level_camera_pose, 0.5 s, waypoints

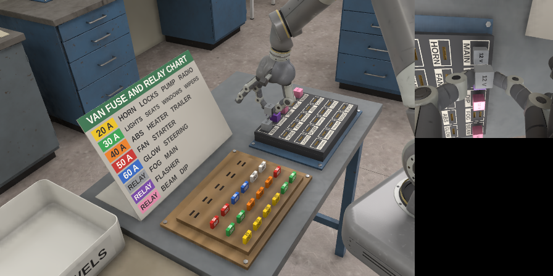R 136 698 1126, -14 99 9, -81 -17 57, 20, tips 0 -23 175, 30 98 176, 0 20 177, -30 105 172. Camera 799, -5 58 81, 100 9 0
R534674532486599509419483557020t500500500i500500500m500500500r500500500

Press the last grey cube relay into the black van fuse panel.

R554676561486599510419483557005t500534483m500451469r500503497
